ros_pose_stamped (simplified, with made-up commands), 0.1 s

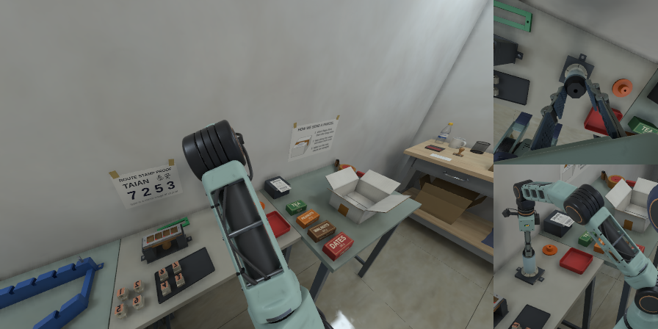R 599 -15 1013, 0 1 -100, 71 -71 -1, 44. Base. Camera 5 104 1540, 81 -30 -50, -34 -94 0
pose: {position: {x: 0.5988, y: -0.0150, z: 1.0134}, orientation: {x: -0.923, y: -0.384, z: 0.000, w: 0.005}}
gripper: {position: 0.0445}
base: {forward: 0.0000, left: 0.0000, turn_left: 0.000}

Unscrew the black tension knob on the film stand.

pose: {position: {x: 0.5990, y: -0.0151, z: 1.0134}, orientation: {x: -0.990, y: -0.140, z: 0.005, w: 0.004}}
